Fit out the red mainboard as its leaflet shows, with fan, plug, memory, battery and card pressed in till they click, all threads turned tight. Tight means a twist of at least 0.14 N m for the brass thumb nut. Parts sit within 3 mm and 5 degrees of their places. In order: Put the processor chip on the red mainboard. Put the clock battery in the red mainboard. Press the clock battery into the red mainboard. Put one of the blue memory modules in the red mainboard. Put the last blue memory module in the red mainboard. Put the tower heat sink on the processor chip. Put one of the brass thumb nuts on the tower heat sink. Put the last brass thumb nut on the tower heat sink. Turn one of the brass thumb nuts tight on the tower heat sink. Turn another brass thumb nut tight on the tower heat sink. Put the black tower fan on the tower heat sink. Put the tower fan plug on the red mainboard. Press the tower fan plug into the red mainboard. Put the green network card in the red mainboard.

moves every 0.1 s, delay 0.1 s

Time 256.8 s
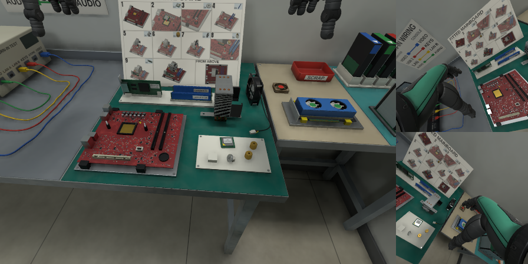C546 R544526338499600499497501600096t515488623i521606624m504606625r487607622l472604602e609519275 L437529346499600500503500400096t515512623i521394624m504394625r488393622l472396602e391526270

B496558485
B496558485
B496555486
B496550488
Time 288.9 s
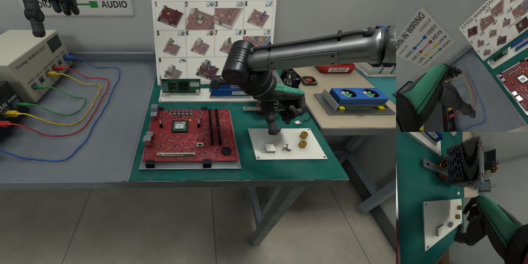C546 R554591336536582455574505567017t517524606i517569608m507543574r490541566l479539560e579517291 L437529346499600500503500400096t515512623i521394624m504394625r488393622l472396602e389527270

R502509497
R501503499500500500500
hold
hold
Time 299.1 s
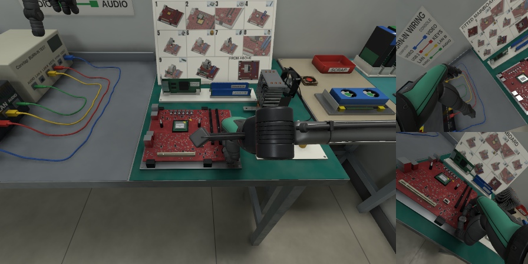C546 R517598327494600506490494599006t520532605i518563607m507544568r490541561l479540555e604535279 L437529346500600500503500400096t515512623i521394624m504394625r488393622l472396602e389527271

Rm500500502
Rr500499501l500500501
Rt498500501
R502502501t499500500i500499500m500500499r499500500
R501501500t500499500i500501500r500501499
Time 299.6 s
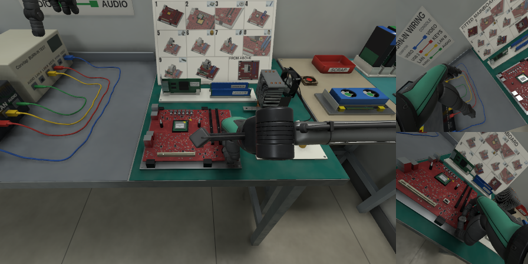C546 R517598326494600506490494599006t520532605i518563608m507544570r490541562l478540556e604535279 L437529346500600500503500400096t515512623i521394624m504394625r488393622l472396602e389527271

Rt500498500
Rt500498500i500502500
Rt500497501i500503500
Rt499497501i499503500
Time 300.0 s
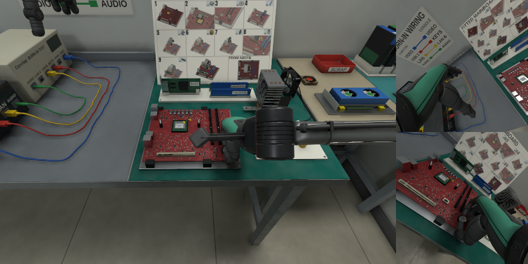C546 R517598326494600505490494599008t520531604i518564607m507544569r491542561l478540556e604535279 L437529346499600500503500400096t515512623i521394624m504394625r488393622l472396602e389526270

R500498500t499497501
R501496500i500501500
R502495501t500498500m500500501r500500501
R503497502t499499500m500500503r500500502l500500501
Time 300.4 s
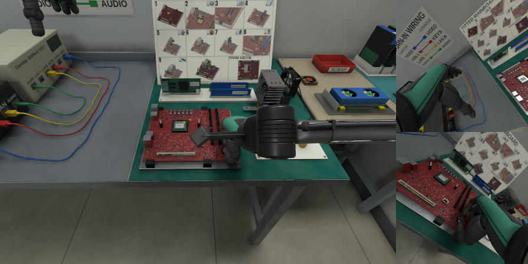C546 R517597326494600505490494599013t519528605i517567607m507544569r491542561l478540556e604535278 L437529346499600500503500400096t515512623i521394624m504394625r488393622l472396602e389526270

R502499502t499500501m500500504r500499503l500500502
Rr500499503
Rt499500501m500500502
Rl500500501
Rt499503500i500497500r499500501l501499501
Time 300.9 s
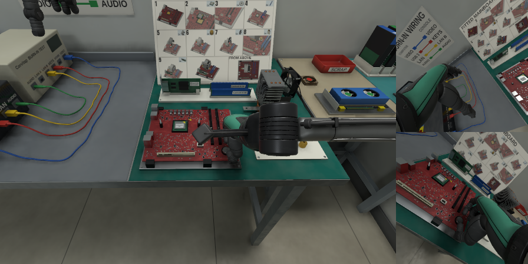C546 R518596327494600505490494599013t518527606i518567608m507544573r491541565l478540558e605534278 L437529346499600500503500400096t515512623i521394624m504394625r488393622l472396602e389526270

Rt499505500i500495500
Rt500505500
Ri500495500
Ri500495500
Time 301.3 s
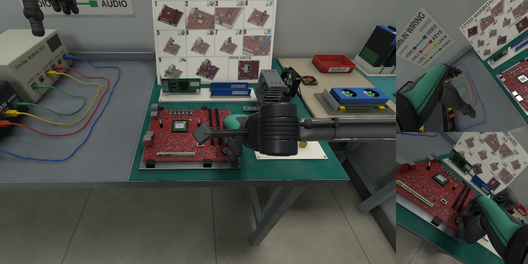C546 R518596327494600505490494599006t517532607i518563608m507544574r490540566l479539559e604534278 L437529346499600500503500400096t515512623i521394624m504394625r488393622l472396602e389526270

Rt500501500i501495500
Rt500502500i501495500
Rt500503500i501495500
Rt500503500i500495500
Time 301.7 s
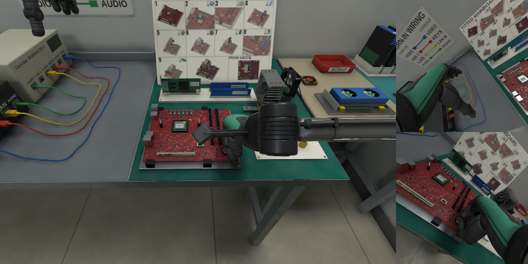C546 R518596327494600505490494599001t517534607i519556608m507544574r490540566l479539559e604534278 L437529346499600500503500400096t515512623i521394624m504394625r488393622l472396602e389526270

Rt500503500i500495500
Rt500503500i500497500
Rt500503500
Rt500504500
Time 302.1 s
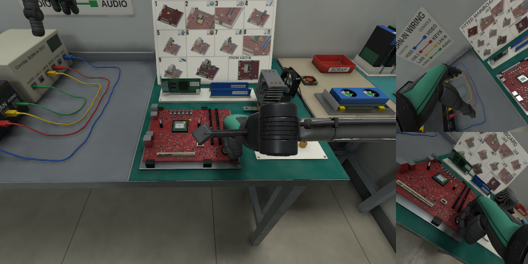C546 R518596327494600505490494599000t518538607i519551608m507544574r490540566l479539559e604534278 L437529346499600500503500400096t515512623i521394624m504394625r488393622l472396602e389526270

Rt500505500
Rt500501499i500498499
Rt501502498i501497498m500500498r500500498l500501499
Rm500500497r500500497l500500498
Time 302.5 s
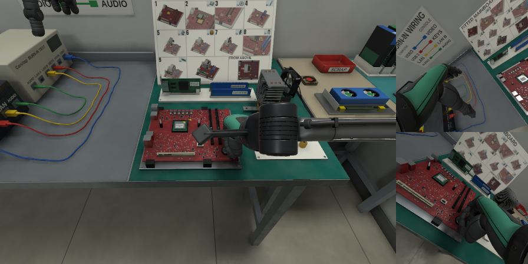C546 R518596327494600505490494599000t517540607i519552608m507544574r490540566l479539559e604534278 L437529346499600500503500400096t515512623i521394624m504394625r488393622l472396602e389526270

R499502499m500500497l500500497
R498504497t500502499m500500497r500500497l500500498
R498503498r500501498l500501498
R499503498500500500500t500505498i500495498r500501498
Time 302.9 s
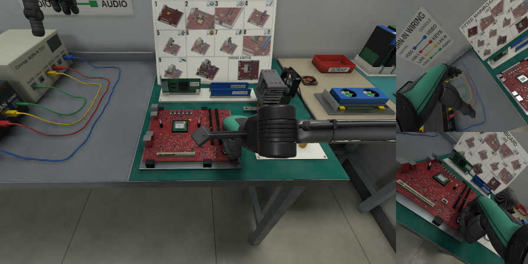C546 R517597327494600506490494599000t518540606i520551607m507544570r490540562l478539556e604535278 L437529346499600500503500400096t515512623i521394624m504394625r488393622l472396602e389526270

Rt501507496i501492496m500500497r500501498l501501498
Rr500500497l501501498
R500503499m500500497r500501497l500501498
R500508499m500500497l500500498
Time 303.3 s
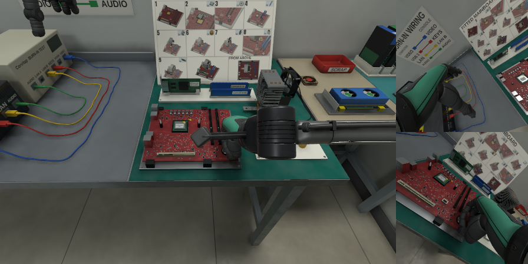C546 R517597327494600506490494599000t517540606i520550607m507544567r490541559l479541554e604535278 L437529346499600500503500400096t515512623i521394624m504394625r488393622l472396602e389527270

R500513499r500501498l500501498e498502502
R500517499m500501498r500501498l500501498
R500521499
R500523499i500494498r500501499
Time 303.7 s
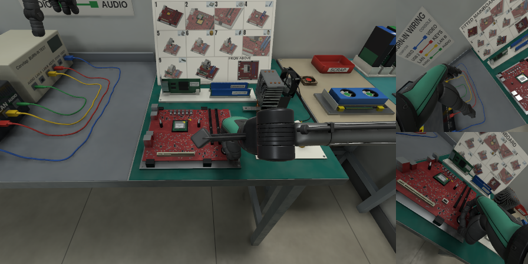C546 R517598328493600507491492599000t517540604i521550605m507544564r490543557l478542551e604535279 L437528346499600500503500400096t515512623i521394624m504394625r488393622l472396602e389527271

hold
R500517499
R499502503499500500500
Rm500500499
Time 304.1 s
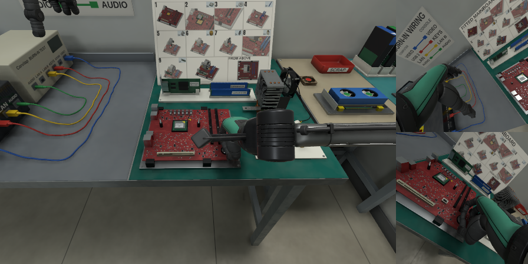C546 R517598327493599507491492599000t517540603i521550605m507545563r490543556l478542551e604535279 L437528346499600500503500400096t515512623i521394624m504394625r487393622l472396602e389527271

L500500502
hold
hold
R500503498499499498500
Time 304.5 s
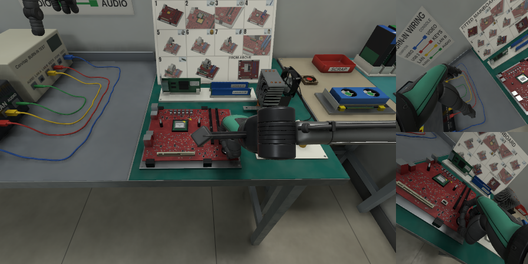C546 R517597328493599507491492599000t517540605i521549606m507545562r490543556l478542551e604535279 L437528346499600500503500400096t515512623i521394624m504394625r488393622l472396602e389526271

R500503496498499498500t501503500i499499500m500501498r499501498l500501498
R500504496t501501500i499500500m500500501r499500500l501500500
R501506497499500499500i499500500m500499503r500499502l501499502
R501506498t501500500m500499505r500498504l501498503
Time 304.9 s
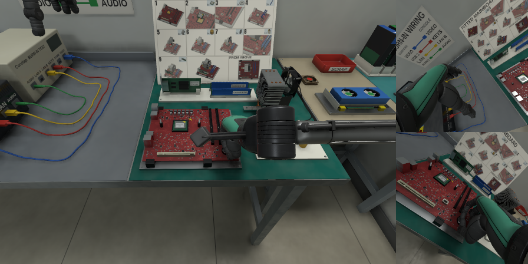C546 R517597327494600506490493599000t517541605i520551606m507545562r489543556l478542550e604535278 L437529346499600500503500400096t515512623i521394624m504394625r487393622l472396602e389526270

Rl501498503
Rt501499500i500500501m500500503r500499502
L500500500
R501503498r500500501l500500501
R502492500
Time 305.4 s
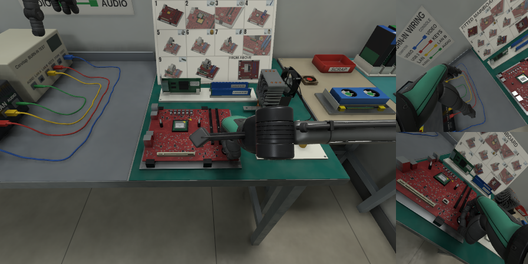C546 R517597327495600506490493599000t517541604i520551606m507544568r490541560l479540554e604535279 L437529346499600500503500400096t515512623i521394624m504394625r488393622l472396602e389527270

R502479506t501499500
R505470524e500484499
R507469540501500499500t500503499i500497498
R508468549501500498500t501506497i501494496m500500499r500500499l500501499
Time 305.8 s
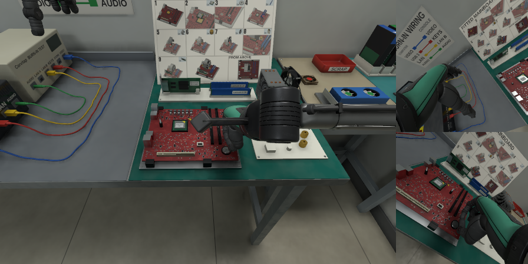C546 R518590331495600506490494599000t517539605i520552607m507544568r490541560l478540555e604531278 L437528346499600500503500400096t515512623i521394624m504394625r488393622l472396602e389526270

R509468551501500498500t501506497m500500497r500501497l501501498
R509468550t500501500i499499500e487488509
R509470547502500499500t500499501i498501501r500501498l500500498e486488509
R508475540m500500501r500499500l500500501e486491509
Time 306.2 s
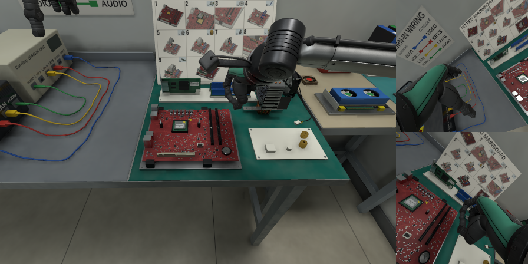C546 R522577352497600506490493599000t517540604i522550606m507544565r490542558l479541553e599526281 L437529346499600500503500400096t515512623i521394624m504394625r488393622l472396602e389527270

R506481530501501499500r500499501
R503490516t500502499i500498499m500500502r500499502l501499502
R501496505501500500500t501505497i501495497r500500501l501500501
Rt501507496i501494496m500500499r500501499l500500499
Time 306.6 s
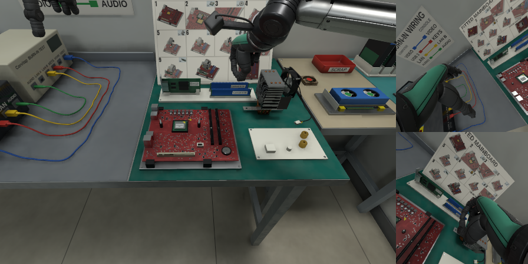C546 R524569366498600507490493599000t517539605i520551607m507544566r490541559l478541554e594523285 L437529346499600500503500400096t515512623i521394624m504394625r488393622l472396602e389527270

Rt501502499i500499499m500500497r500501497l500501498
Rt500499500i498501500r500501498
Ri498501500m500500501r500500501l501500500
Rt500499501i499501501r500500501
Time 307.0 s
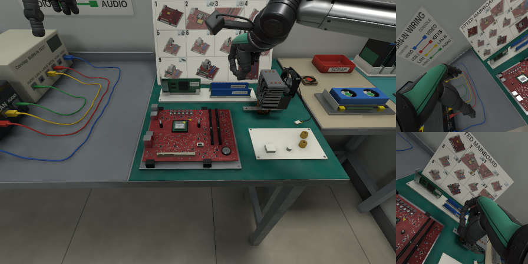C546 R524569366498600508490492599000t517540605i521551607m507544564r490542557l478541552e595523285 L437529346499600500503500400096t515512623i521394624m504394625r488393622l472396602e389527270

Rt501494508i498512513m499498513r500500501
Rt499475519i499533520m498507537r500500502l500500501
R500500500t497458518i503547514m499535554r500499505l500499502
Rt497459508i505539502m500557543r500500504l501497503
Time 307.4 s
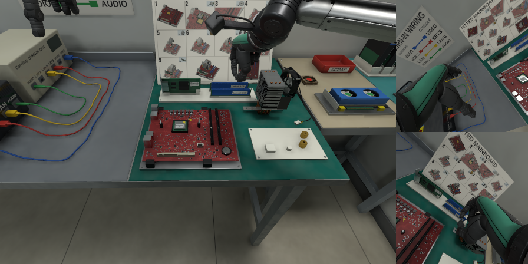C546 R524569366498600508490492599022t517523620i518576626m505544593r490542560l479541553e595523285 L437529346499600500503500400096t515512623i521394624m504394625r488393622l472396602e389527270

Rt499474499i505520497r499501503l500499505
Rt500488497i502507498m501525503r500500502l500500504
Rm501514500
Rr500499501
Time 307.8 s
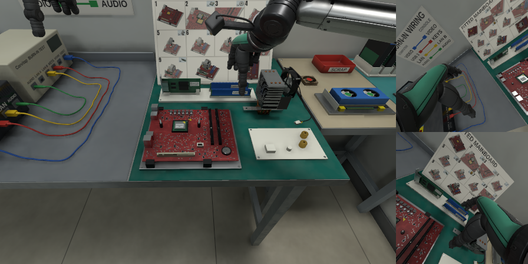C546 R524569366498600508490492599096t515489623i523603625m506597625r490542564l479539558e595523285 L437529346499600500503500400096t515512623i521394624m504394625r488393622l472396602e389527270

Ri500501500r500499501l500500501
R500502506t500510502i500495501m500493500r500499502
R501507523500502500500t500516502i500489501m500488500
R502513540500504500500t500516501i500486501m500488500
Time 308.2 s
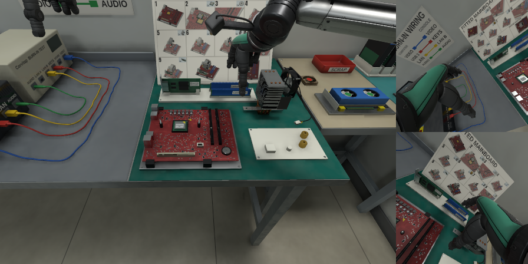C546 R524569367498600508490492599096t515490623i524604625m506604625r490541565l478539560e594524285 L437529346499600500503500400096t515512623i521394624m504394625r488393622l472396602e389527270

R502517551500504500500t500512500i500488500m500488500
R502520553501504500500t500511500i500489500m500488500e462510519
R501521546501504500500t500513500i500489500m500488500
R501520534502504500500t500514500i500489500m500488500
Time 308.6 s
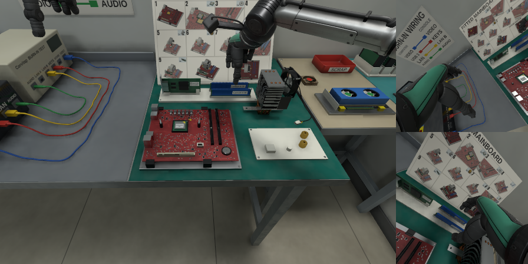C546 R525577386499600507495493600064t515508624i523587626m506587625r490540566l478539560e581528292 L437529346499600500503500400096t515512623i521394624m504394625r488393622l472396602e389527270

R501520518t500510500i500488500m500488500
R500516507t500509500i500488500m500488500
R500508502t500503500i500494500m500495500
Rt502517495i499491498m500491497r500500498l501500498
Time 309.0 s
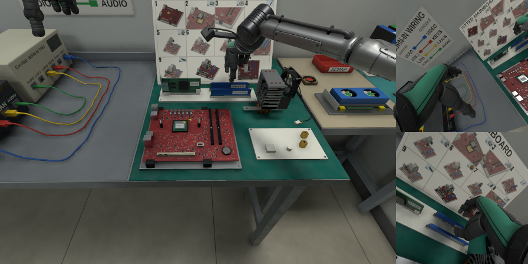C546 R526585396499600508499492600034t515523625i523572626m506572625r490540566l478539560e572533296 L437529346499600500503500400096t515512623i521394624m504394625r488393622l472396602e389526270

Rt500502500i500496500m500496500r500499500l501500500
Rt501506498i500495499m500496499r500500499
Rt502523492i499487496m499488496r500500498l500500499
Rt500497501i500501500m500500501r500500501l500500501
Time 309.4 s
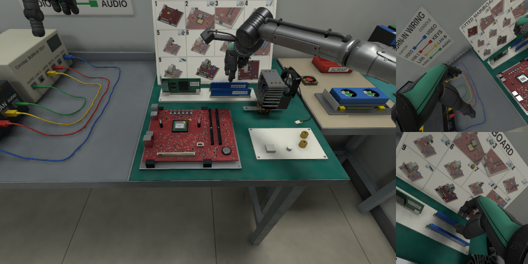C546 R526586396499600509499491600020t515530623i523565625m506565625r490540566l479539559e572533296 L437529346499600500503500400096t515512623i521394624m504394625r488393622l472396602e389527270

Rt501509498i499494499m500494499r500500499l500500499
Rt498485505i501507503m500507503r500500501l500500501
Rr500500501
hold
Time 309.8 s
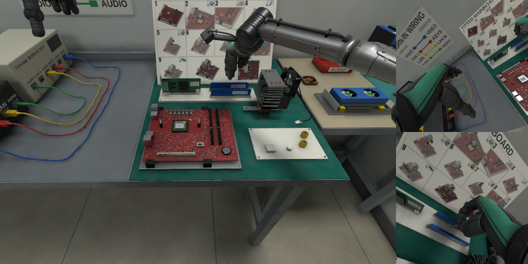C546 R526586396499600509499491600006t516539622i523560624m506560624r490540565l479539559e572533296 L437529346499600500503500400096t515512623i521394624m504394625r488393622l472396602e389527270

hold
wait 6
R500499499
hold
hold
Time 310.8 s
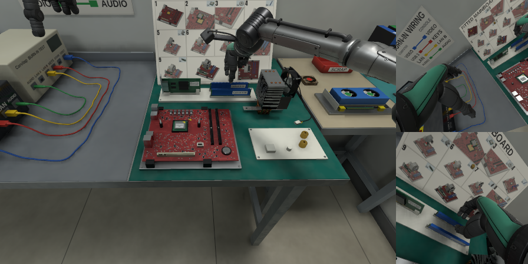C546 R526586396499600509499491600022t514528625i524565626m506565625r490540566l479539560e572533296 L437529346499600500503500400096t515512623i521394624m504394625r487393622l472396602e389527270

hold
R501507501499499500500
R501514502
R501516502
R501513502500500501500
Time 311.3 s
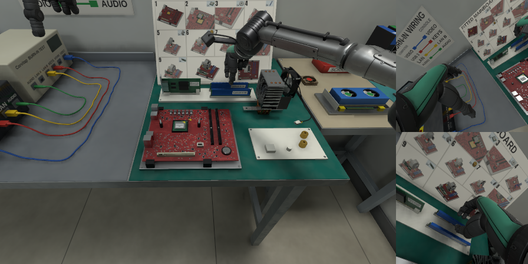C546 R526589396499600508498492600022t514528625i524565626m506565625r490540566l479539560e571535296 L437529346499600500503500400096t515512623i521394624m504394625r488393622l472396602e389527270

R501507500
R500502500500499500500
hold
hold
